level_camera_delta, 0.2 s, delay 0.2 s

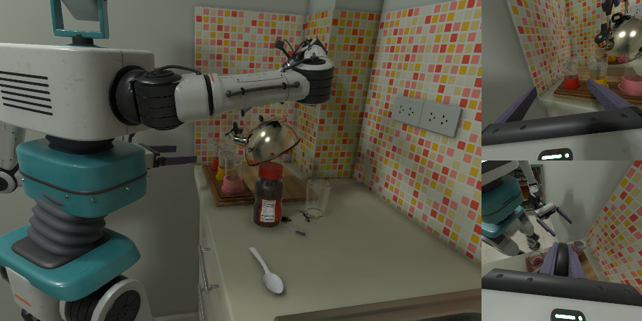R 27 155 1016, -72 67 16, 21 0 98, 21. L -188 339 1064, 76 13 63, 64 1 -77, 128. Base. Camera 437, 2 32 95, 100 -5 0

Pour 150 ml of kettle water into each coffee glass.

R500497499500500499479 L500499500 B500500500
